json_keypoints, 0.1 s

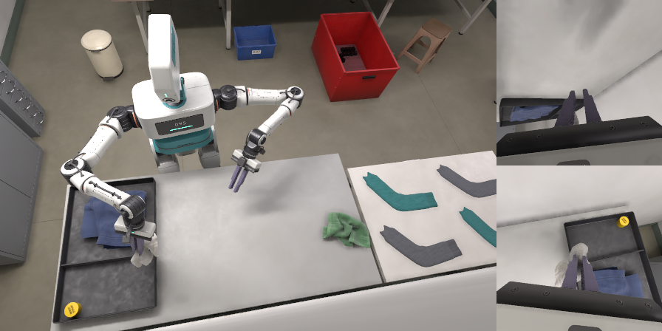R 603 -268 256, 31 -22 -93, -49 -87 4, 9. L 428 163 183, 49 -53 -69, 82 54 17, 19. Base. Camera 915 -7 1429, -41 19 -89, 30 95 7
{"right": {"points": [566.4, -241.5, 367.4, 610.4, -255.3, 255.7, 596.2, -280.5, 256.9]}, "left": {"points": [368.9, 226.6, 265.9, 444.3, 173.2, 186.8, 412.2, 152.0, 180.2]}, "base": [0.0, 0.0, 0.000]}

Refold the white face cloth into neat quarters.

{"right": {"points": [562.2, -217.5, 369.4, 604.7, -233.6, 257.7, 591.4, -254.6, 258.4]}, "left": {"points": [374.1, 229.0, 258.8, 449.4, 167.8, 185.1, 414.0, 145.9, 179.2]}}
